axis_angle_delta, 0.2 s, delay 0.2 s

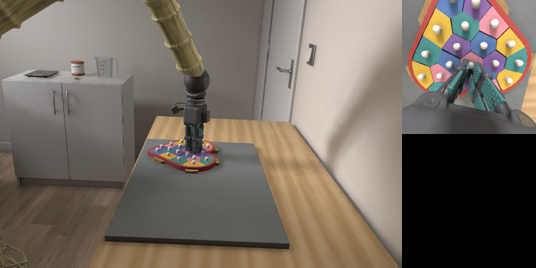R 790 -209 855, -1 0 -100, 83 56 -1, 12. Base. Camera 163 -1203 1310, 52 79 -33, 84 -54 4

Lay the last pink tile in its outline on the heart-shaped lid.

position: 0.0 0.0 -0.4; rotation: 0.14 -0.99 0.00 0.3; gripper: 2.2
base: 0.0 0.0 0.0
